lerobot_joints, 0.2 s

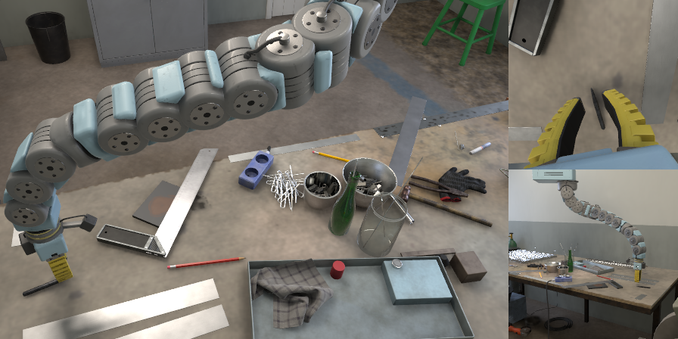R joints -2 24 21 -3 13 -21 -22, 633 -326 47, -1 1 -100, 39 92 0, 31. Torso joints 342. Base. Camera 835 281 880, -60 -39 -70, -60 80 6
{"j1.pos": -2.1, "j2.pos": 24.2, "j3.pos": 21.5, "j4.pos": -3.5, "j5.pos": 13.2, "j6.pos": -21.4, "j7.pos": -22.5, "grip.pos": 34, "t1.pos": 341.9, "forward.pos": 0.0, "left.pos": 0.0, "turn_left.pos": 0.0}

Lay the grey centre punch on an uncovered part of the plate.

{"j1.pos": -0.8, "j2.pos": 23.7, "j3.pos": 20.6, "j4.pos": -3.0, "j5.pos": 13.7, "j6.pos": -21.6, "j7.pos": -21.9, "grip.pos": 29, "t1.pos": 341.9, "forward.pos": -0.1, "left.pos": -0.2, "turn_left.pos": 0.0}
